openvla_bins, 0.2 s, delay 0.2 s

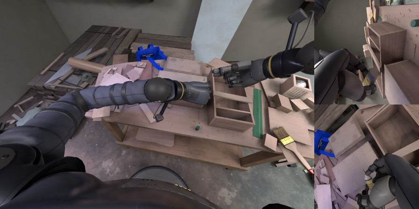R 212 -111 430, -88 2 48, 48 -3 88, 30, tips 15 16 124, 15 77 125, 6 44 74, -10 40 66, -22 39 60. L 174 -49 488, 44 -31 84, -87 -37 32, 12, tips 17 -27 125, 15 -63 126, 6 -45 63, -10 -43 56, -22 -42 51. Camera 1317, 0 -57 -82

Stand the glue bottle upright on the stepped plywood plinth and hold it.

126 132 132 128 128 128 80 128 128 128 128 128 128 128 128 128 128 128 128 128 128 128 120 126 124 149 145 135 0 127 136 131 127 121 131 128 128 128 128 128 128 128 128 128
